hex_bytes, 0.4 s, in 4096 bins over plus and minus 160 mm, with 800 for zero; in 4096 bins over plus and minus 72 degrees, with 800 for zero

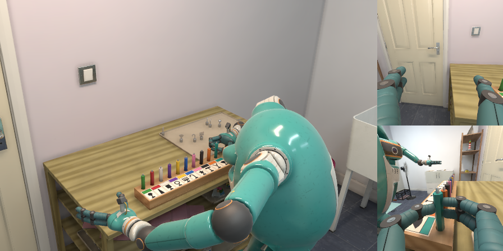R 144 886 1539, -58 5 -81, -81 0 58, 9, tips 0 -15 129, 12 11 129, -12 11 130. L -257 772 979, -72 5 70, 70 6 71, 126, tips 0 75 145, 12 -74 147, -12 -74 147. Base. Camera 977, 1 45 89, 100 -3 0

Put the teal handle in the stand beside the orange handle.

799809807800800800FFF800800800800800800800800800800800800800800800000800800800800800800800800800800800800
